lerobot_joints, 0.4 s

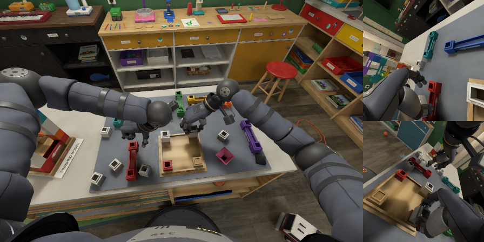R joints 50 26 -56 94 81 -78 -47, 473 -20 88, 0 0 -100, -18 98 0, 30, tips 16 23 124, 24 69 125, 7 69 126, -10 42 56, -22 42 51. L joints 86 32 -107 120 69 -114 142, 399 193 107, -24 15 -96, -53 -85 0, 48, tips 15 -15 124, 24 -78 126, 6 -78 125, -10 -40 66, -21 -39 60. Torso joints 628. Base. Head 4 53. Camera 124 5 611, 60 4 -80, 7 -100 0
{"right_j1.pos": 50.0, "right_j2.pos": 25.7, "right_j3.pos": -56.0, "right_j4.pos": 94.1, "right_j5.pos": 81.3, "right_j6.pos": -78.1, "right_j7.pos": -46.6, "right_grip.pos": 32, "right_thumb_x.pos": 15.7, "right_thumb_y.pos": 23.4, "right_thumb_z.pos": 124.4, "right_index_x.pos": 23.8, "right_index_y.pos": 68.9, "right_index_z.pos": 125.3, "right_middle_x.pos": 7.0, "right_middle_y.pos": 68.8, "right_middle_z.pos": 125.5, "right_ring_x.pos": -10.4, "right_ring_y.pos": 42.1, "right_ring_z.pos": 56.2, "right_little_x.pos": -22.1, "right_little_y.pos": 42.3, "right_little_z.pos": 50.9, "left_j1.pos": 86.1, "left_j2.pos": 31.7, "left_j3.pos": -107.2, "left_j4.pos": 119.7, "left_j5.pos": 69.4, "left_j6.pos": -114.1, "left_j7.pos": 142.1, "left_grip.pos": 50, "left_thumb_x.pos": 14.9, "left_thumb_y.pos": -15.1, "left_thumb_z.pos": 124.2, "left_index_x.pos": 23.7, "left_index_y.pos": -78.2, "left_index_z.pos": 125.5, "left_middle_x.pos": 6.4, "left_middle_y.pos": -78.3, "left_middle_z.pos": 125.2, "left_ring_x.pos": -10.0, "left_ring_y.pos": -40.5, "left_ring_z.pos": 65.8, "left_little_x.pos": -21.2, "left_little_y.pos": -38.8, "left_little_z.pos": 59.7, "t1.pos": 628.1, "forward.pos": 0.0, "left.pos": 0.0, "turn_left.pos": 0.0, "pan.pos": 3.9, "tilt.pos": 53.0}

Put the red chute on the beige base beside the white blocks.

{"right_j1.pos": 50.3, "right_j2.pos": 25.8, "right_j3.pos": -56.4, "right_j4.pos": 94.1, "right_j5.pos": 81.6, "right_j6.pos": -77.9, "right_j7.pos": -46.5, "right_grip.pos": 16, "right_thumb_x.pos": 17.9, "right_thumb_y.pos": 48.0, "right_thumb_z.pos": 116.8, "right_index_x.pos": 22.7, "right_index_y.pos": 57.1, "right_index_z.pos": 122.3, "right_middle_x.pos": 6.2, "right_middle_y.pos": 56.2, "right_middle_z.pos": 121.3, "right_ring_x.pos": -10.1, "right_ring_y.pos": 41.9, "right_ring_z.pos": 56.4, "right_little_x.pos": -21.7, "right_little_y.pos": 42.3, "right_little_z.pos": 50.7, "left_j1.pos": 93.9, "left_j2.pos": 30.6, "left_j3.pos": -117.7, "left_j4.pos": 108.8, "left_j5.pos": 92.3, "left_j6.pos": -105.3, "left_j7.pos": 158.8, "left_grip.pos": 50, "left_thumb_x.pos": 15.0, "left_thumb_y.pos": -14.6, "left_thumb_z.pos": 124.3, "left_index_x.pos": 23.6, "left_index_y.pos": -78.6, "left_index_z.pos": 125.5, "left_middle_x.pos": 6.4, "left_middle_y.pos": -78.4, "left_middle_z.pos": 125.1, "left_ring_x.pos": -10.1, "left_ring_y.pos": -40.6, "left_ring_z.pos": 65.8, "left_little_x.pos": -21.4, "left_little_y.pos": -39.2, "left_little_z.pos": 59.5, "t1.pos": 626.7, "forward.pos": 0.0, "left.pos": 0.0, "turn_left.pos": 0.0, "pan.pos": 3.7, "tilt.pos": 53.0}
